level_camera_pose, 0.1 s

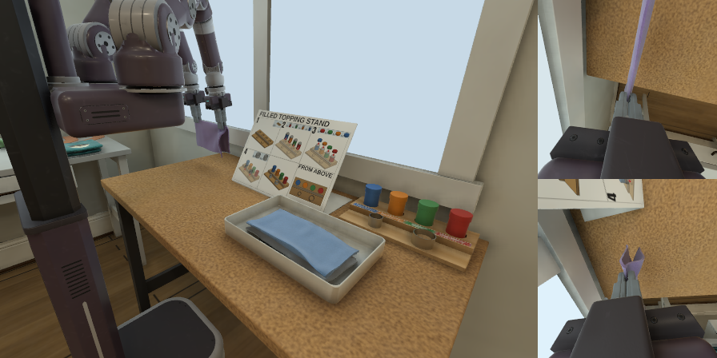R -189 195 1080, 9 99 8, -70 12 -70, 5. L -324 195 1217, 8 99 8, -70 12 -71, 5. Base. Camera 393, 1 37 93, 100 -2 0
R453549520509599508430512430005 L419549554508599508430512429005 B500500500

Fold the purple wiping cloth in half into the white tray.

hold
